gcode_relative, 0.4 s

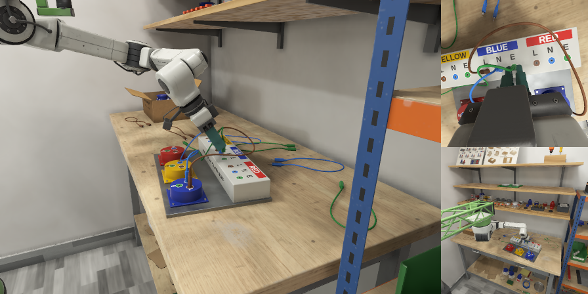R 848 -157 111, 53 -1 -85, 0 -100 1, 11. Base. Camera 633 -934 387, 26 91 -33, 96 -27 -1

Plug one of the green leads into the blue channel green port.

G91 G1 X2.0 Y1.6 Z-1.9 A0.0 B0.0 C0.0 S0.0
